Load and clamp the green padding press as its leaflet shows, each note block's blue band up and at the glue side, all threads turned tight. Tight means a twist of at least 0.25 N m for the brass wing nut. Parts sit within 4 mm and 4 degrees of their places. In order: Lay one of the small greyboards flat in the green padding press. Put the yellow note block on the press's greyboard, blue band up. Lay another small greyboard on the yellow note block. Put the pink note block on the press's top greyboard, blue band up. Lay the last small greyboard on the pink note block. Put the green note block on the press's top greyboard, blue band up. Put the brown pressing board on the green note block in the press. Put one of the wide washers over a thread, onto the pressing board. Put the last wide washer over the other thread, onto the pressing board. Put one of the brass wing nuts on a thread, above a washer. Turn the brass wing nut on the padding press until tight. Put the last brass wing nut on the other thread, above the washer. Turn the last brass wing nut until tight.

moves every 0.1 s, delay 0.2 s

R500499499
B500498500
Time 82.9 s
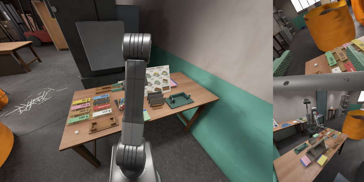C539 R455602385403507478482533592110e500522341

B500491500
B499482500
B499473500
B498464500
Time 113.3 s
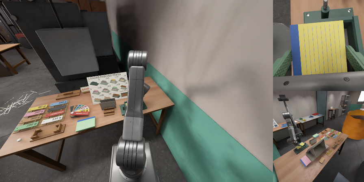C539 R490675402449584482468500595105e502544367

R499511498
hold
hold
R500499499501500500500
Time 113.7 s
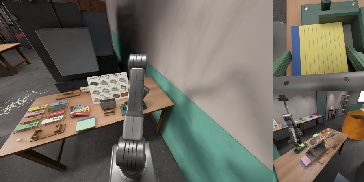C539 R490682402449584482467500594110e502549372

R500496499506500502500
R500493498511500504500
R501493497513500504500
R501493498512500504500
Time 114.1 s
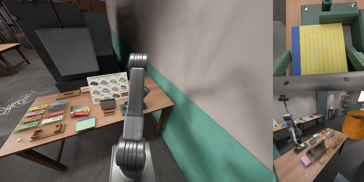C540 R490681402447584487467494594110e503549371

R500496499507500503500
hold
hold
R500499499500500500460
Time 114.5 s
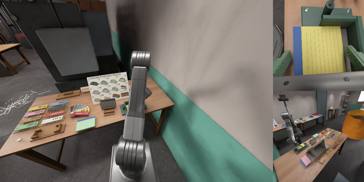C539 R490679401443582498468480592110e506545367

R500499499501500500460
R500499499500500500460
R499499499500500500460
R499499499500500500479
hold
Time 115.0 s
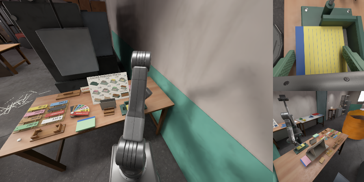C539 R490679401443582498468479592083e506545367

hold
hold
hold
hold
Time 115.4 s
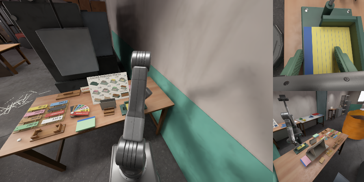C539 R490679401443582498468480592062e506545367

hold
R501486496
R500472493
R486461494498501502500
R469459498495502505482
R453463502492502508500
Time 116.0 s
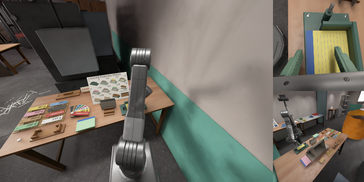C539 R490671400443582498468480593062e506540363

R444468504491502509500
R439474505490502510500
R437478505490503511500
R437483506490503511500
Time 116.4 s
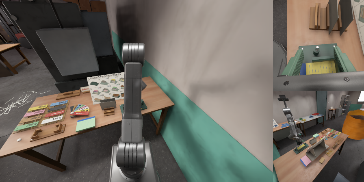C539 R469656401434575491473487595048e497533357

R439488506491503511500
R451494504493503509500
R466498503495502507500
R482499501497501504500
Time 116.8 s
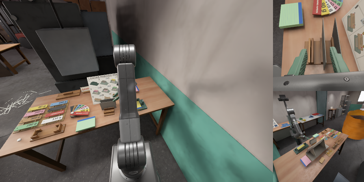C539 R443650404423562484478497598044e487535359

hold
hold
hold
hold
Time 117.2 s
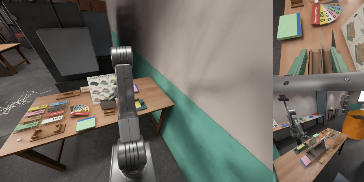C539 R436649405420558483479500598044e483538361

hold
R501500501
hold
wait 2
R494506498500500500486
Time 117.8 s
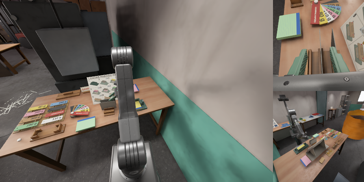C539 R437650405420558483480500598044e483538361

R488512498500501500500
R486517498
R489518498
R493517499
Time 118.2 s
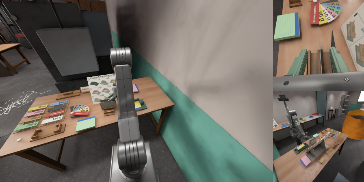C539 R433653405420558484480500598044e481540362

R496515498
R498508498
hold
hold
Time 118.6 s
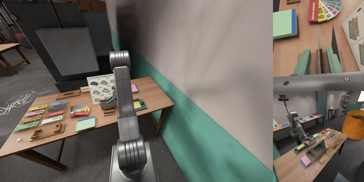C539 R430660405420558484480500598030e479544366

R501500500500500500470
hold
hold
hold
hold
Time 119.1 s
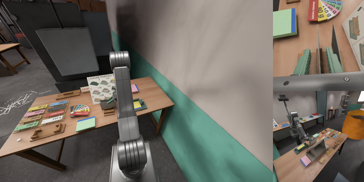C539 R430661405420558484480500598030e479545367

hold
R500499499
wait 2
R500486499
R503472499501500500500
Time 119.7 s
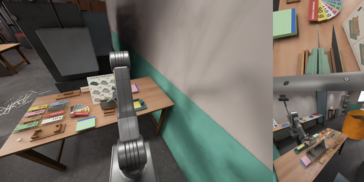C539 R430661405420558484480500598001e479545367

R515466499504500501500
R529468500507499502500
R544472501510499503500
R554476500514499504500
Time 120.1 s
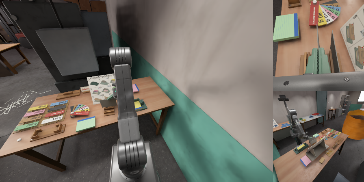C539 R437648405419558487480495598001e484536359

R559479499516498505500
R559482498518497505500
R560486497519498505500
R560490495521498506500
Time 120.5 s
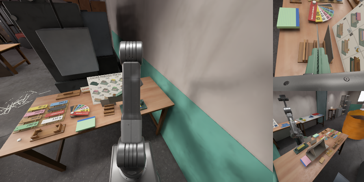C539 R457640405416555496479475594001e494531354

R559497492524497507500
R556504490527497507500
R548515487528497508500
R538524484529497508500
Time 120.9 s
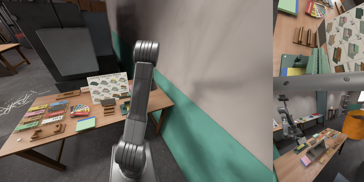C539 R483637402412546510480443580001e511530350

R526535481529497507500
R515541480527497507500
R505537483520498505500
R498527488513498503500
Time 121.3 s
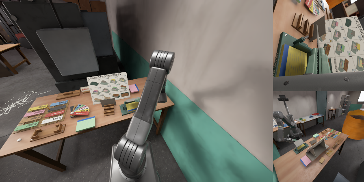C539 R498649395407528523485413548001e530541356

R496514493507499501500
hold
hold
hold
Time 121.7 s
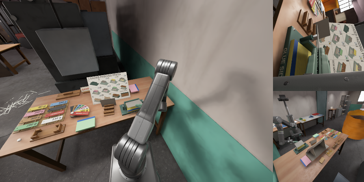C539 R498659391405520525489406532001e539555363

hold
hold
R498499499
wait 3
R498508503
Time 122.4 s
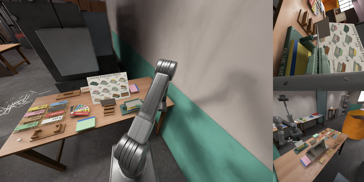C539 R498659391405520525489406532001e539555363

R496517507
R496520508
R497519506
R498516502
R498513500500500499540
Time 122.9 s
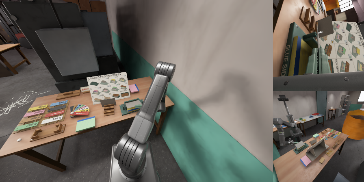C539 R497665394405520525489406532001e540560367

R498507499500499499540
R498502499500499500540
R498500499500500500540
R498499498500500500540
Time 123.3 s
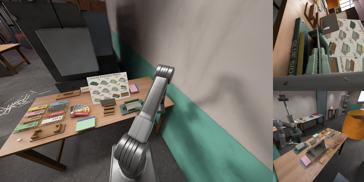C539 R497670395405520525488406532001e540565370

R498499498500499500540
R499499499500499500540
R499499499500500500540
R499499499500500500537
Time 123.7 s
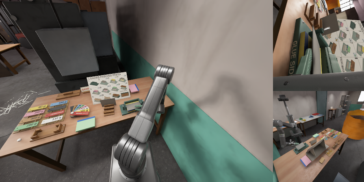C539 R497671395405520525488406532041e540565370

hold
hold
hold
R500499498
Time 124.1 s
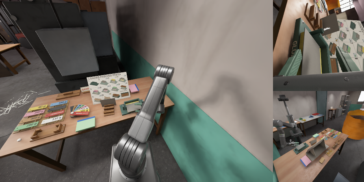C539 R497671395405520525488406532078e540565370

R502497492
R503495487
R501493495
R497493507
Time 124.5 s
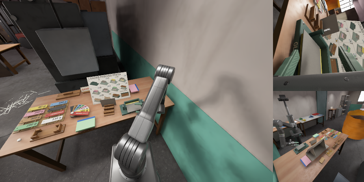C539 R497670393405520525488406532078e541565369

R494496514
R494499514
R496499508
R498499502
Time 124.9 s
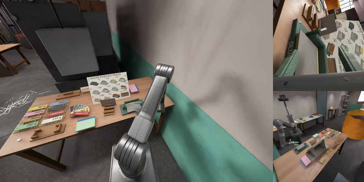C539 R496668396405520525488406532078e540563369

hold
hold
R500487496
R502474495500501500500
R509464502497504501500
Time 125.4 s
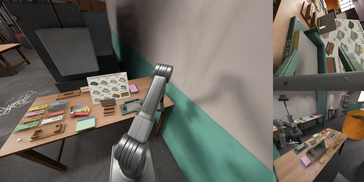C539 R496668398405520525488406532078e538563370

R516460514492509502532
R522464529487515503500
R524472539483519505500
R523479544481521506500
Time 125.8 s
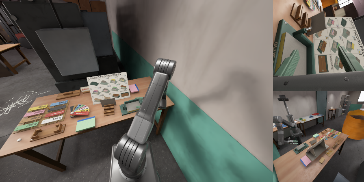C539 R500654400407520530492408538078e537551362

R519483545481522506500
R515487545481523505500
R512490545481523505500
R508495545481522505500
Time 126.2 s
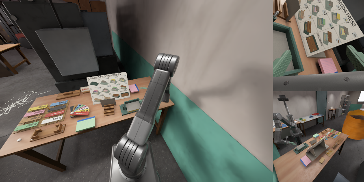C539 R510644418417524551514422561110e535544356

R504500545481522505500
R499504544481523505500
R495507543481523505500
R491512543481522505500
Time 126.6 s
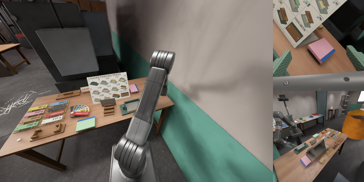C539 R515642438434535566542444571110e529541356

R488516542481522504500
R485519539482521504500
R483520535484519504500
R482520531486517503500
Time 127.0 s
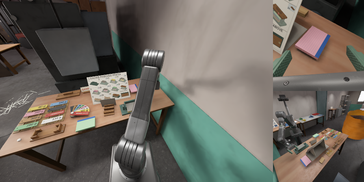C539 R512647457454551573568468566110e518541361

R482520527487515502500
R482519524488513502500
R482519523489512502500
R481519521490512502500
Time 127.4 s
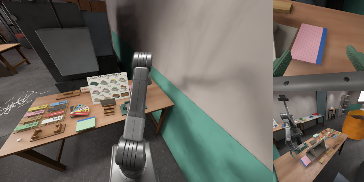C539 R506655471468564570585486551110e507547369

R480519519491512502500
R481518516493510502500
R484516513494508502500
R491509507
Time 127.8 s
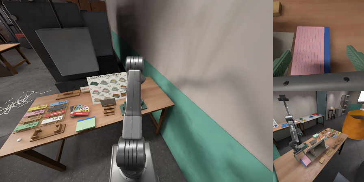C540 R498663481477574564593497537110e496556376

hold
hold
hold
hold
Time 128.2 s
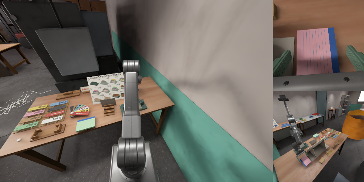C540 R494668485480577561595500531110e492561379

hold
R500500498
hold
hold
hold
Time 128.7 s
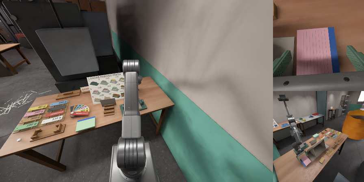C540 R494668484480576561595500531110e492561380

R497507504499500500500
R493516508
R493521508
R495520505
R498518502
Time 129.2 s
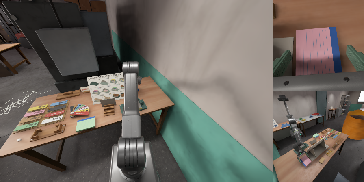C540 R492674487480577560595500531110e491566382

R499515500
R500509499
hold
hold
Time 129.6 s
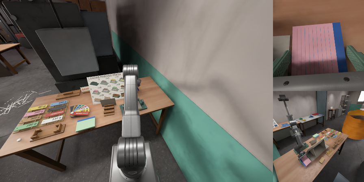C540 R491681488480577561595500531110e491571385

R500499499500500500487
R500499499
hold
hold
hold
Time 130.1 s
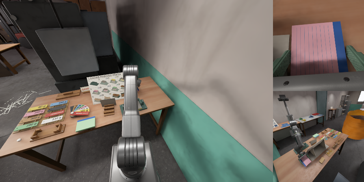C540 R491681488480577560595501531104e491571385

hold
R500499499501500500492
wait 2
R504486500500500499500
R510473499500498497500
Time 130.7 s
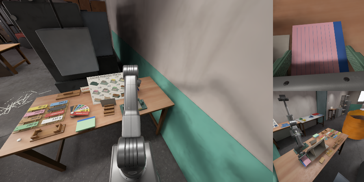C540 R491681488480577561595500531104e491571385

R516464492501491491500
R519465484501484484500
R519468480501480480500
R518473480501478478500
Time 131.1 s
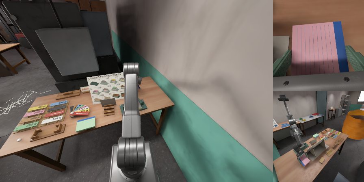C540 R495672487482578560593494536104e492565382

R516477479500478478500
R515478479500478479500
R513479479499477479500
R512481479498477480500
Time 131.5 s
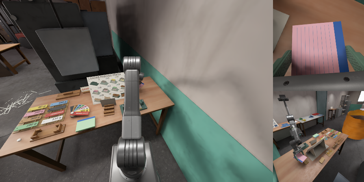C540 R503660478488582556571468562104e494553375

R511483479498477480500
R511483479498477480500
R510484479497476480500
R508486479496476481500
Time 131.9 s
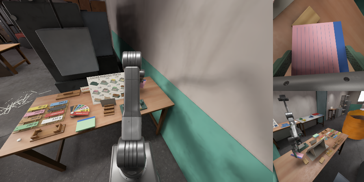C540 R508652470496586551533453582104e494545368

R507488479496476481500
R507488480496476481500
R506489479495476482500
R506490479494476482500
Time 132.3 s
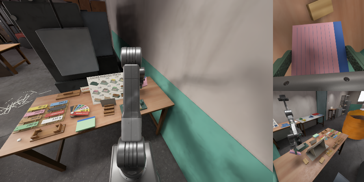C540 R512646461503589546488455588104e494538362

R505492480494476482500
R503494480493476483500
R502495480492476484500
R502495480492476484500
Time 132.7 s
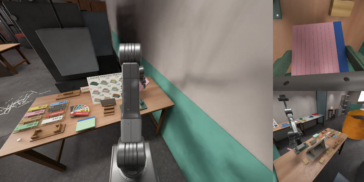C539 R515642452513591540441474577104e492532356

R501497480492475484500
R500498480491475484500
R499499480490476484500
R498500481490476485500
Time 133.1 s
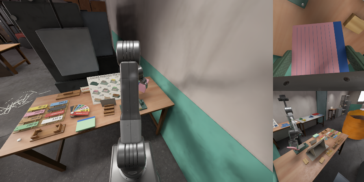C539 R515641444520591536416497555104e491530353

R497501481489475486500
R497502481489475486500
R497503481489475486500
R496504481488476486500
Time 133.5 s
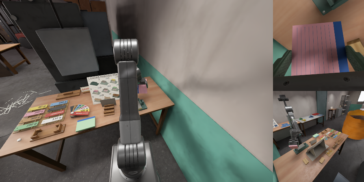C539 R515642436528591530405523519104e489528350

R495504482487476487500
R494505482487476487500
R494506482487475488500
R493507482487475488500
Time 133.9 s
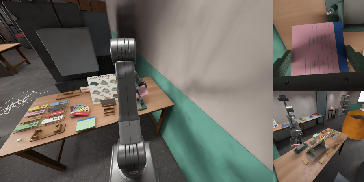C539 R513644429536590525412542478104e486527348

R493508482486476488500
R492508482486476488500
R492509483485476488500
R491510483485476488500
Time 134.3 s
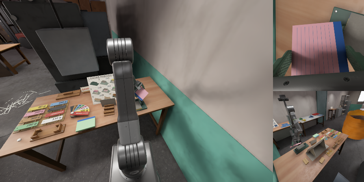C539 R510647421544587522436548439104e483527348

R491511484485476489500
R490511484485476489500
R490512484484476489500
R489513484484477489500
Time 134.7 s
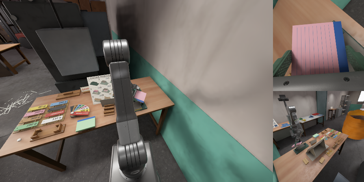C539 R506652415551584520472539412104e479529349

R488514485484477490500
R488515485484477490500
R489513488487481491500
R492510491491487494500
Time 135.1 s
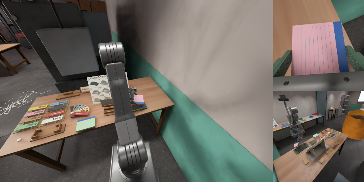C539 R501658408557580520510517402104e473532352

R496505495495493497500
hold
hold
hold
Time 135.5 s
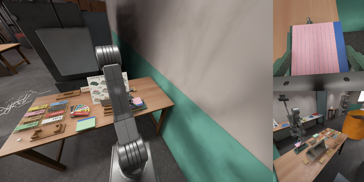C539 R498662405561577521532500405104e469535354

hold
R500509499
R499519499
R499524499
R500524499
